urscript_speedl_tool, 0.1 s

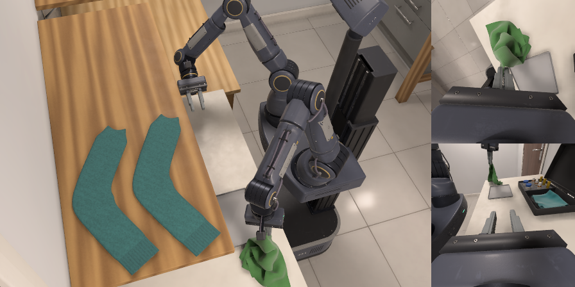R -27 1328 1096, 26 24 -94, -96 0 -26, 30. L 202 1291 570, 20 98 -6, -95 21 21, 2. Base. Camera 1466, 3 82 57, 100 -3 0

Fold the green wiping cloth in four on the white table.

speedl(in_tool([0.000, 0.000, 0.000, 0.00, 0.00, 0.00]), a=5) # right
rq_move(186) # right
speedl(in_tool([0.031, -0.013, -0.157, -0.45, -0.05, 0.00]), a=5) # left
rq_move(255) # left
set_base([0.000, 0.000, 0.00])
